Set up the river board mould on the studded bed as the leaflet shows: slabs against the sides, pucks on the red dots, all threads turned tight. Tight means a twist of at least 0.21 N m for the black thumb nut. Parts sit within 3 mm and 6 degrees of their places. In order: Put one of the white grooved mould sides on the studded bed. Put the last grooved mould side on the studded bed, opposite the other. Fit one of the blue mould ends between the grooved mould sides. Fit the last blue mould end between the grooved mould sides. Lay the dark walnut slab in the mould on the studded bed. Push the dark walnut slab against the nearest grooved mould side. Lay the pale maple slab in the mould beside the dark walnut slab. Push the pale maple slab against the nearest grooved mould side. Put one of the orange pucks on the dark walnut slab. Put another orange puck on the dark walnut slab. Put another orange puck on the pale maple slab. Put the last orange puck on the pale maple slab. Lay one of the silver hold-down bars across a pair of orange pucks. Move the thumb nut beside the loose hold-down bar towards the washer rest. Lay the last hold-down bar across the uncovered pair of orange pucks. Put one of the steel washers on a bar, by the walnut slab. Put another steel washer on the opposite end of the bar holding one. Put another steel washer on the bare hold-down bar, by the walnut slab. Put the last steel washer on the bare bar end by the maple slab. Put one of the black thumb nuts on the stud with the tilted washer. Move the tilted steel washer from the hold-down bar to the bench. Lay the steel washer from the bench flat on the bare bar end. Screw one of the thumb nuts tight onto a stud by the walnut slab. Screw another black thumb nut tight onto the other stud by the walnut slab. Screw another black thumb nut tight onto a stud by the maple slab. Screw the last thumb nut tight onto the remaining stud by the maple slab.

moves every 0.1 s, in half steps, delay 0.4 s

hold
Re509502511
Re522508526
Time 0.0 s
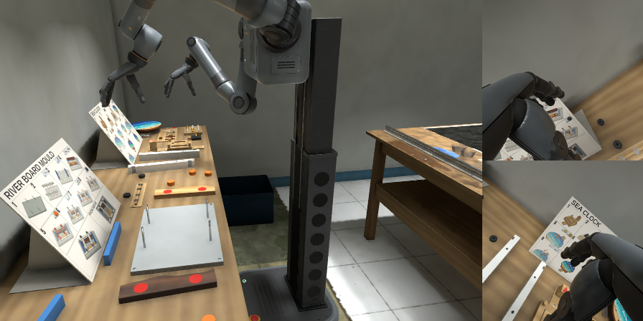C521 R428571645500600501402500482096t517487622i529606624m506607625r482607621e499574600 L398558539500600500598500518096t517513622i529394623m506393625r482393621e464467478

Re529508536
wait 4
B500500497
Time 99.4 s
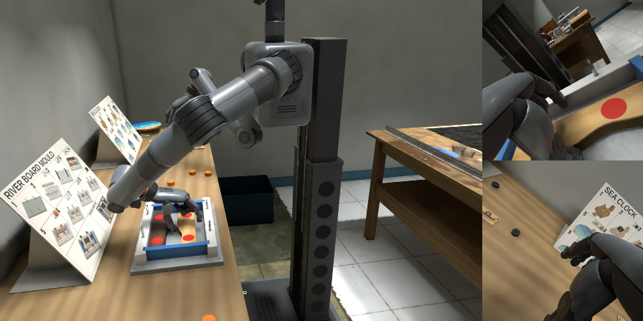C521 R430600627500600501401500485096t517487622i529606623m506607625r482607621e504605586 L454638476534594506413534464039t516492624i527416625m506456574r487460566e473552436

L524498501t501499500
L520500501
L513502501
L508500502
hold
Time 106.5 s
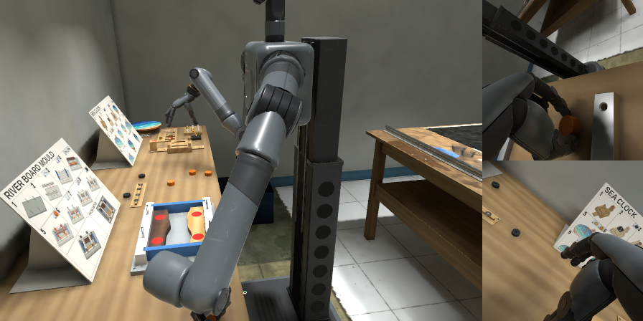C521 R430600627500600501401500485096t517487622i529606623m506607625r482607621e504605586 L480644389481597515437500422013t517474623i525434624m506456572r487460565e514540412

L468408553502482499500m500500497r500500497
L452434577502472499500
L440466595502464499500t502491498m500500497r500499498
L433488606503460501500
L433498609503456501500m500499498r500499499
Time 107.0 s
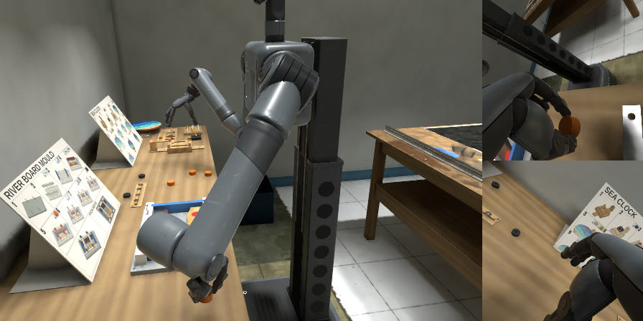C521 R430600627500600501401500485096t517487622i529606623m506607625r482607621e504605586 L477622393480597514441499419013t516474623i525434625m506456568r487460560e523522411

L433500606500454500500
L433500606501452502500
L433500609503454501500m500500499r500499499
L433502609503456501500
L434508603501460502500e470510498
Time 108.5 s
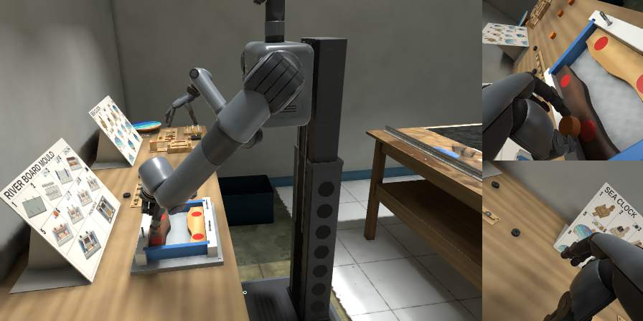C521 R430600627500600501401500485096t517487622i529606623m506607625r482607621e504605586 L437631455477597495522500402013t516474623i525434625m506455563r486458557e513528411

L500504500
L500508500t503491498
L501510502
L501510502
L502510499
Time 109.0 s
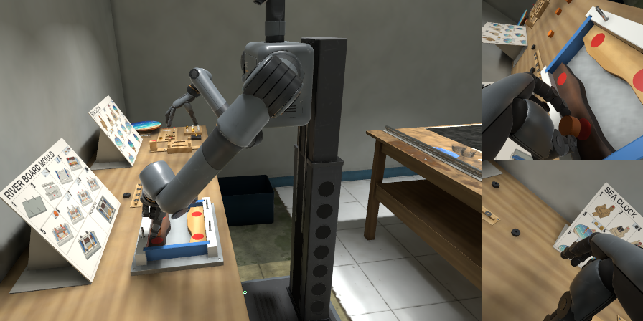C521 R430600627500600501401500485096t517487622i529606623m506607625r482607621e504605586 L437631455476597495522500402013t516474623i525434625m506455563r486458557e513528411

L502510499
L501512502
L501512502
L500510500
L500510500
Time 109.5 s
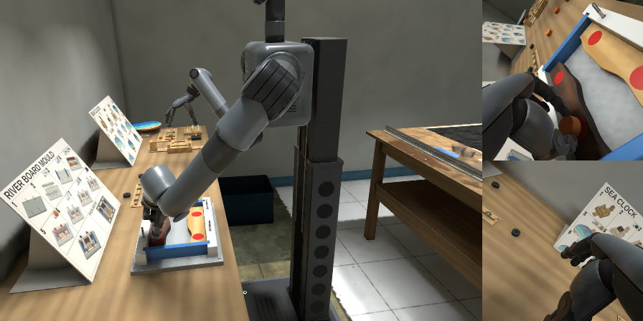C521 R430600627500600501401500485096t517487622i529606623m506607625r482607621e504605586 L437634455476597495522500402013t517474623i525434625m506455563r486458557e512530411

L500510500
L500500500
hold
hold
hold
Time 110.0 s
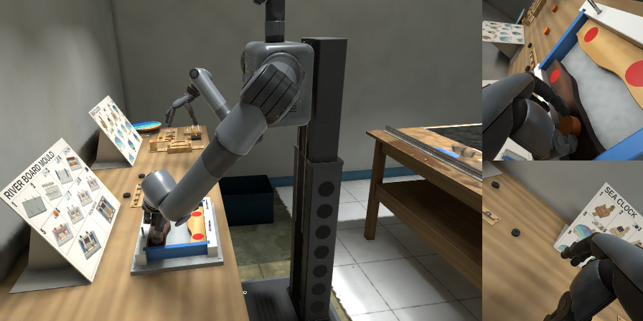C521 R430600627500600501401500485096t517487622i529606623m506607625r482607621e504605586 L437637455476597495522500402013t517475623i525434624m506455563r486458557e511532412

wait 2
Li499508498
Lt501496499i500503499
Lt500501500i500499500
Lt500501500
Lt500502500i500499500
Lt500502500i500498500
Lt500504500i500496500
Lt500508500i501491500m500501505r500501504
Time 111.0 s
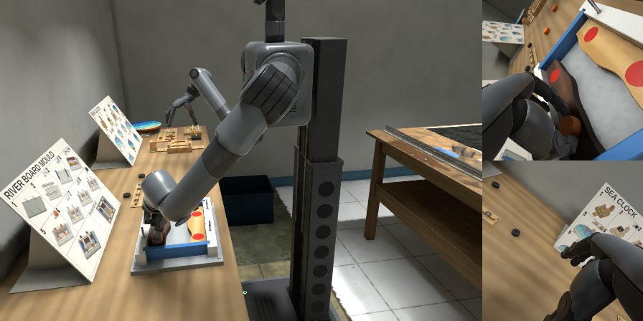C521 R430600627500600501401500485096t517487622i529606623m506607625r482607621e504605586 L437637455476597495522500402016t517476623i525433624m506455563r486458557e511532412

Lm500502507r500502506
Lm500502507r500502507
Li500498500m500500506r500501505
Lm500499504r500500504
L500498500m500499503
L502480499
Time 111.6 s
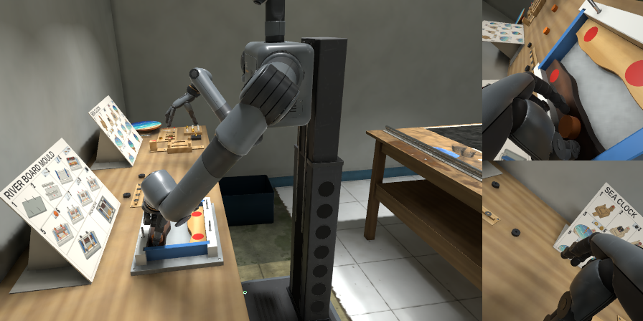C521 R430600627500600501401500485096t517487622i529606623m506607625r482607621e504605586 L437637455476597495522500402027t517484623i526424625m506457569r487459561e511532412

L502454499
L500428514
L498412533500502500500
L492424565499504498500
L487454597499508498500
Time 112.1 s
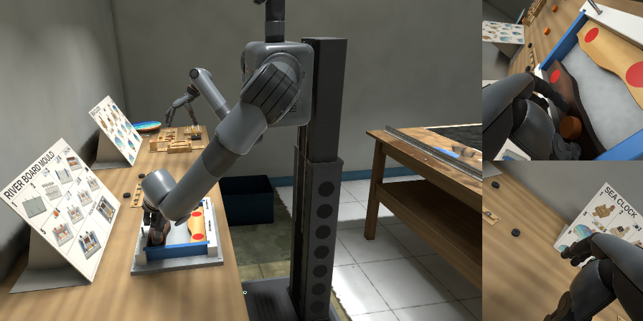C521 R430600627500600501401500485096t517487622i529606623m506607625r482607621e504605586 L437634455476597495522500402029t517485623i526423624m506456574r487460566e513529411

L483480616500510500500
L484494621502512499500
L485498623502512499500i500499500
L486500624500512500500e397498544
L486500624500514500500e397490551
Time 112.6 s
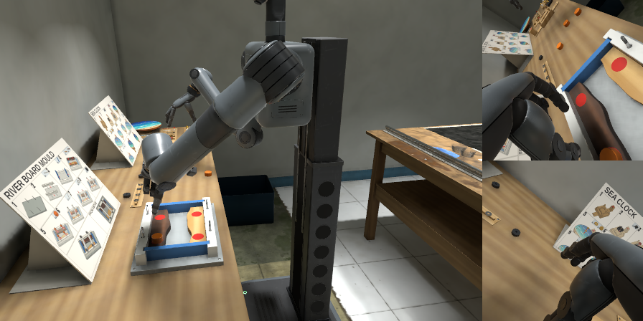C521 R430600627500600501401500485096t517487622i529606623m506607625r482607621e504605586 L435617472476597495518499402029t517485623i526423624m506456575r487460566e507522413

L485498623500514500500
L487498621500514500500
L487500621501514502500
L488500623501512502500
L488498623500512500500
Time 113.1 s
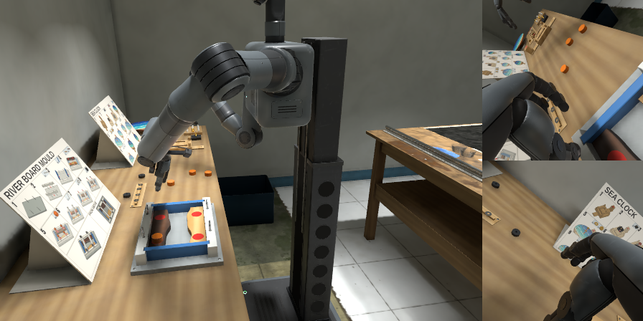C521 R430600627500600501401500485096t517487622i529606623m506607625r482607621e504605586 L430617506476597498506499400029t517485623i526422624m506456575r487460566e480521426

L485500623500512500500
L485502623501512502500
L487516611503510501500
L489534596503508501500
L492550568501506502500
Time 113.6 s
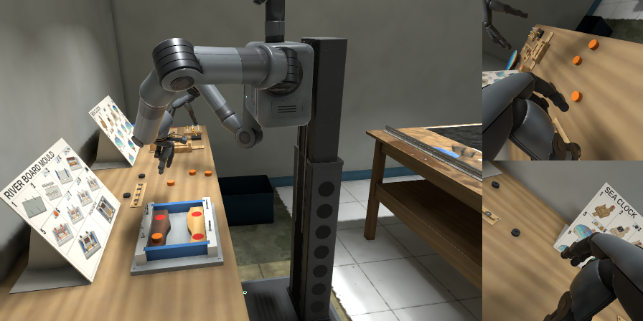C521 R430600627500600501401500485096t517487622i529606623m506607625r482607621e504605586 L426617540476597501493499400030t517485623i526422624m506456575r487460566e458521451

L495562532
L498560508
L499548498
L501528497
hold
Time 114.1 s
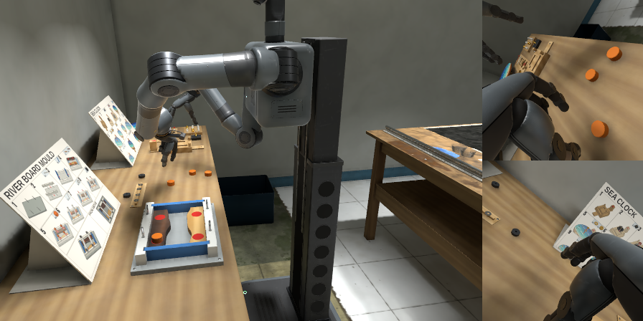C521 R430600627500600501401500485096t517487622i529606623m506607625r482607621e504605586 L423625565476597503485499401030t517485623i526422624m506456575r487460566e452533471

hold
L500524500
L500548500
L503552501
L501540502
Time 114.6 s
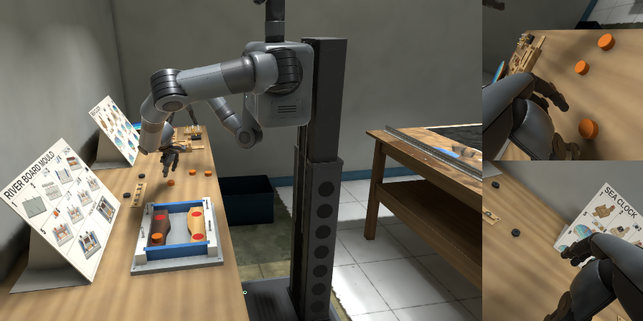C521 R430600627500600501401500485096t517487622i529606623m506607625r482607621e504605586 L423634566476597503485499401030t517485623i526422624m506456575r487460566e452539472

L500524500
hold
hold
hold
Lt500497500i500502500
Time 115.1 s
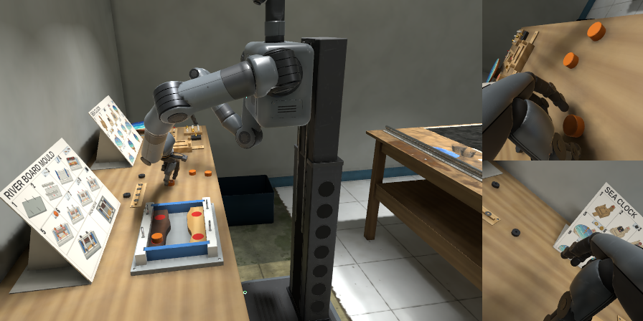C521 R430600627500600501401500485096t517487622i529606623m506607625r482607621e504605586 L423645566476597503485499401030t517485623i526422624m506456575r487460566e454549474

Lt500495500i500504500
Li500504500
Lt500496500i500504500
Lt500497500i500504500
Lt500497500i500504500
Lt500497500i500503500
